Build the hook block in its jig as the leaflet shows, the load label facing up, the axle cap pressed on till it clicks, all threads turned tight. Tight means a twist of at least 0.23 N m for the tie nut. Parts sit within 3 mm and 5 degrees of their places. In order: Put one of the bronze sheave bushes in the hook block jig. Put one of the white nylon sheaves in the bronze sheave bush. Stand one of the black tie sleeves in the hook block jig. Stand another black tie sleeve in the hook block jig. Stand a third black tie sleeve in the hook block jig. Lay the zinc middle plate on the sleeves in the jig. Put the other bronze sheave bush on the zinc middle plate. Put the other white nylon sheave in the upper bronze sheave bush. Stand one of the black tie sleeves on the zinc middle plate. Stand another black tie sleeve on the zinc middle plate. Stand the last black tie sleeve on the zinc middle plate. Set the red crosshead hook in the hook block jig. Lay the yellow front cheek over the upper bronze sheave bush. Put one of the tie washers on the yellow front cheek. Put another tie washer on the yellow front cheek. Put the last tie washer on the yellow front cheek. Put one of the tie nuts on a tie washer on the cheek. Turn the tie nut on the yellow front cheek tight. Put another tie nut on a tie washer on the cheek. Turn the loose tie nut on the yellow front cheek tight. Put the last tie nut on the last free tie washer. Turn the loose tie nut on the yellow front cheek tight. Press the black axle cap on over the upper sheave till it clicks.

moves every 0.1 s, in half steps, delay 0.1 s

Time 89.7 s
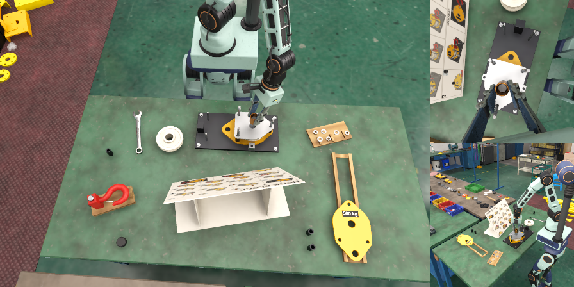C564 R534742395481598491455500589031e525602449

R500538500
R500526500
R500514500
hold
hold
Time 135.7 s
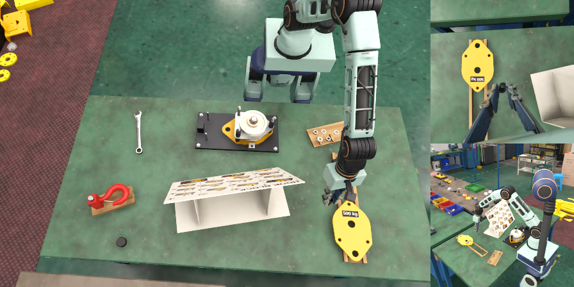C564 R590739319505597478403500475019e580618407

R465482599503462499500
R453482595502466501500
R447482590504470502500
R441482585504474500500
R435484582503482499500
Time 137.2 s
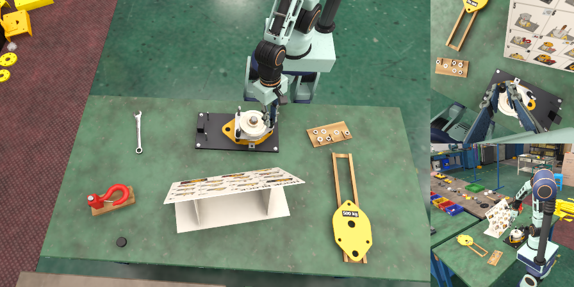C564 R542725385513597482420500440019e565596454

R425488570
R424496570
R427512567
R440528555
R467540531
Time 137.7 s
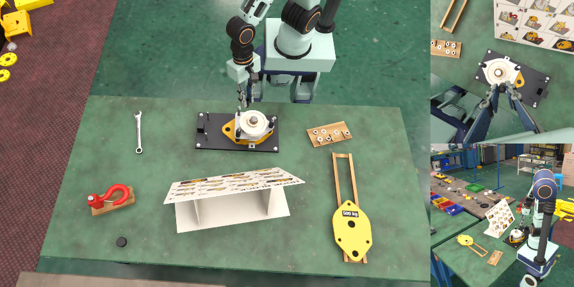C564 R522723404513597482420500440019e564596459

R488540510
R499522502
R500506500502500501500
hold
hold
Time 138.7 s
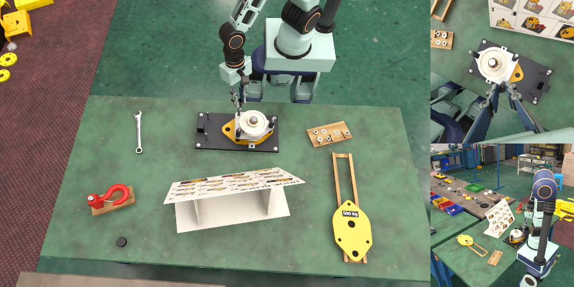C564 R518734408513598483420500440019e556598453

R500528500
R500540500
R500548500
R500548500
R500540500
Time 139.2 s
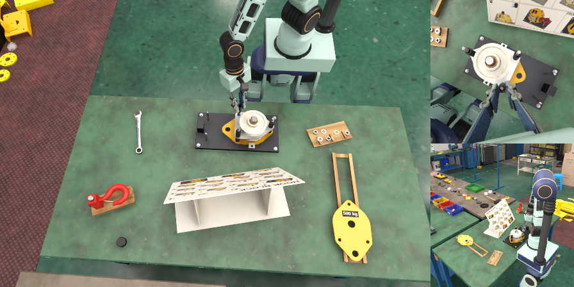C564 R518744408513598483420500440019e547602447

R500528500
R500514500e490506488
Re501502494
hold
hold
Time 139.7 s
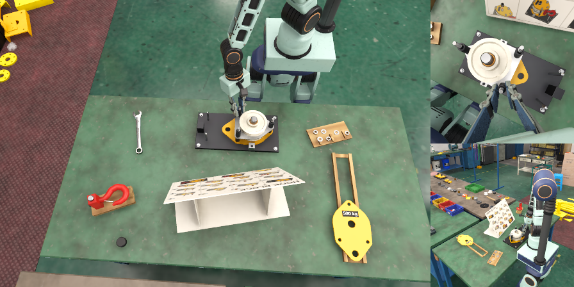C564 R518749409512598483420500440019e544603445

R500502500500500500510
hold
hold
hold
R500496500
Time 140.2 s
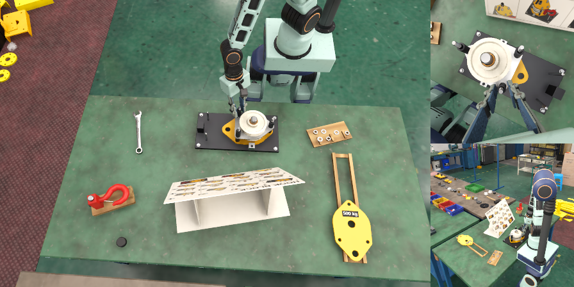C564 R518749409512598483420500440029e544603445

R501472498
R499444497498502499500
R490424484498512499500
R476424468496526498500
R461450443494546495500
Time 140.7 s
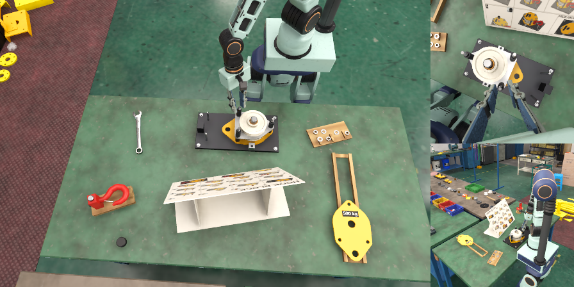C564 R516734405511597480414499448029e555599451

R447478423492564494526
R443498416489572495500
R447504423487574498500
R450506429486574502500
R449508431487576505500
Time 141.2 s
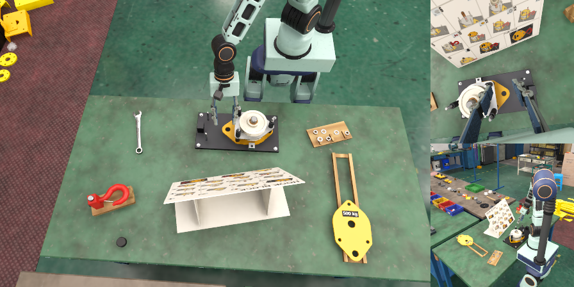C564 R502732386499595469400500504056e551601446

R448508428487578505500
R449508431488576507500
R450510433489572508500
R449510431491570509500
R443510425493570510500
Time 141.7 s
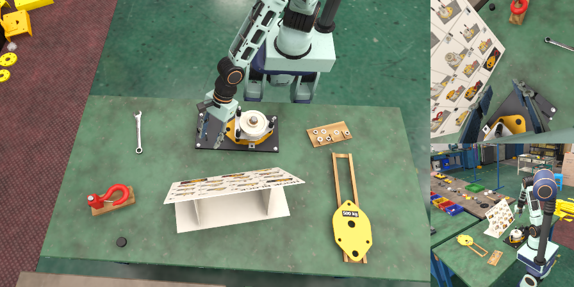C564 R488734368472591469427500568055e554606430

R440510422492568512500
R449506431494552513500e579592385
R461504448497534510500
R478502472497516505500
R489500490498506504500
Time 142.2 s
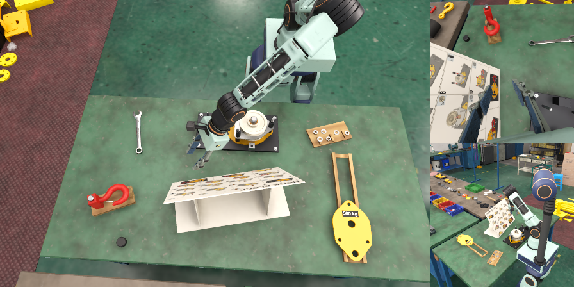C564 R476736350454587483465500594055e572626399

R497500501
hold
hold
hold
B500499500
B500496500
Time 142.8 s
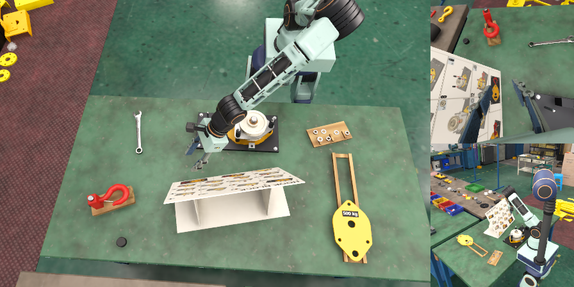C564 R475736350453587483467500594055e573628398

B500492500
B500487500
B500482500
B500478500
B500475500
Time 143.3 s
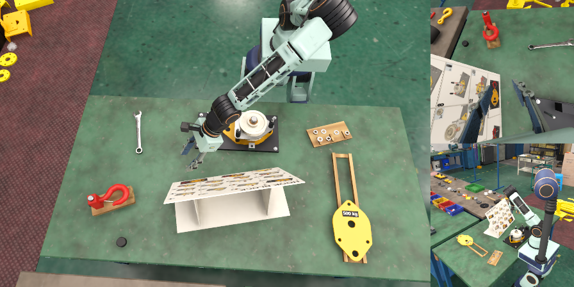C564 R470736350453586483467500594055e568628398

B500471500
B500468501
B500466501
B500464500
B500463500
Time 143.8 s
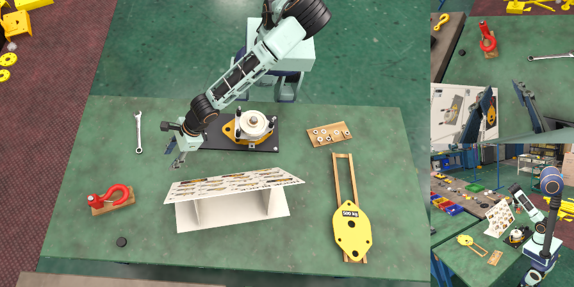C564 R452736351453586483466500594055e548628399

B500464500
B500463501
B500465501
B500466500
B500468500
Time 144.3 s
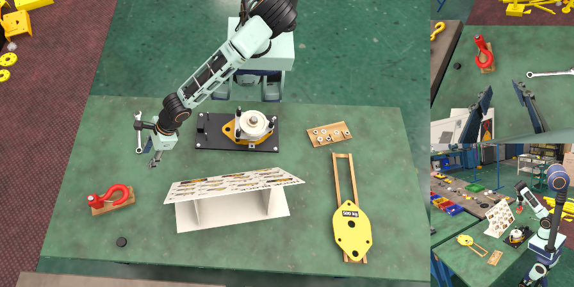C564 R434736352453587483466500594055e532628401

B500471500
B500475500
B500478500
B500482500
B500486500
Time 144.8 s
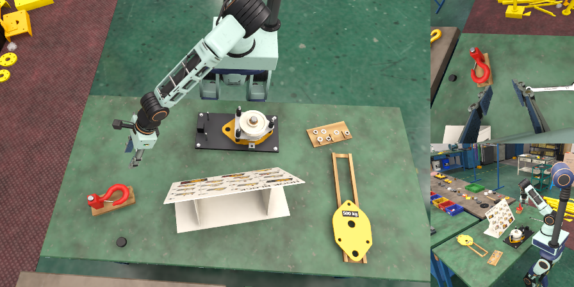C564 R419736353453587483466500594055e517628402

B500492500
B500496500
hold
hold
R486494480
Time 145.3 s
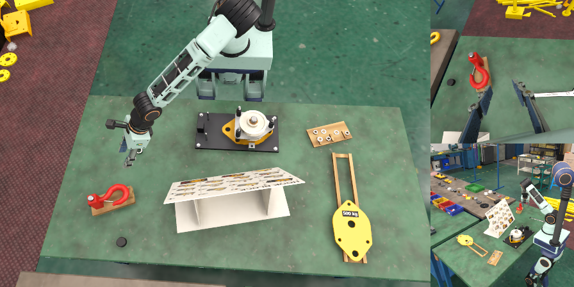C564 R415736354453587483466500594055e513628402

R469488458
R456484440
R448480430
R443478425
R442478423
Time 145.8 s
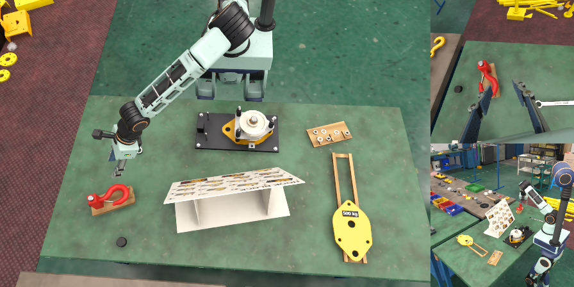C564 R406733342453587484466500594055e507636396

R440482422
R442488423497498501500
R443504425
R452520434
R473534460
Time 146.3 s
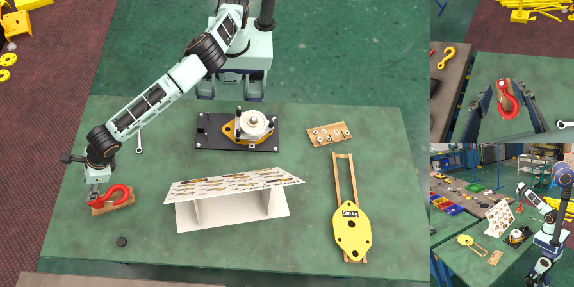C564 R391730322453587484466499594055e489654390

R490536484497498501500
R500522496
hold
hold
hold
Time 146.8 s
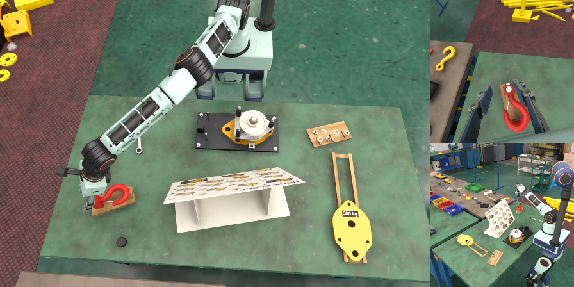C564 R387737317453587483465499594055e482663390

hold
R495516511
R492534521
R494546517500502500500
R498552508
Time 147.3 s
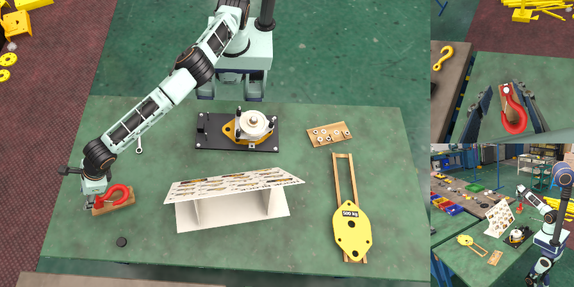C564 R386741319453587483465500594055e483664389

R499558502
R497556501
R500544500
R500532500
R502516501
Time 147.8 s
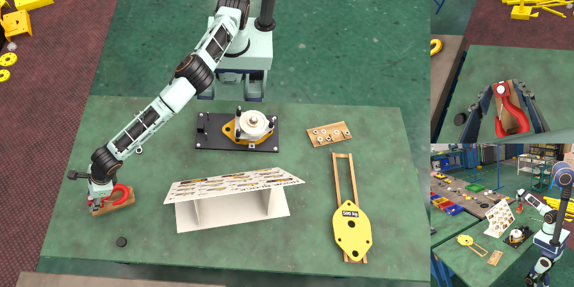C564 R386755320453587483466500594055e482671388

R500506500
hold
R500500500500500500466
hold
R500498500
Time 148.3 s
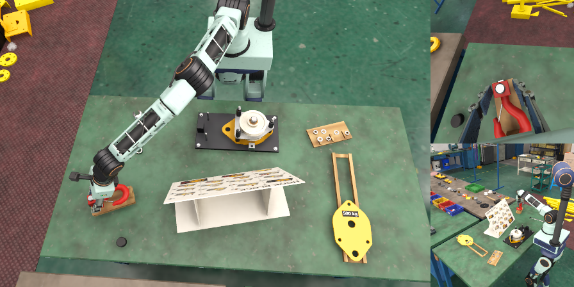C564 R386757320453587483466500594055e482671388

hold
hold
hold
hold
hold
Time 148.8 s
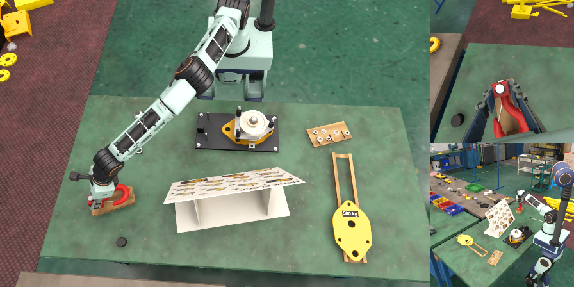C564 R386756320453587483466500594034e482671388

R500496500
R500482500e504496497
R500464500
R501448498
R500446500
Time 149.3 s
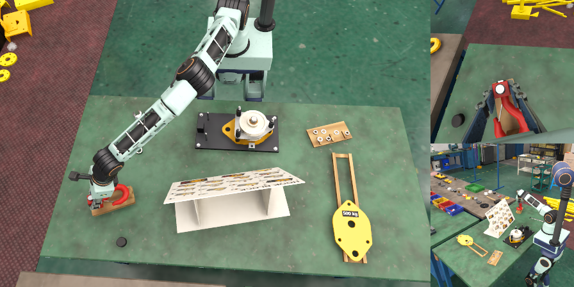C564 R386755320453587483466500594034e483670388

R501462503
hold
R504490502
hold
R507492504499498497500
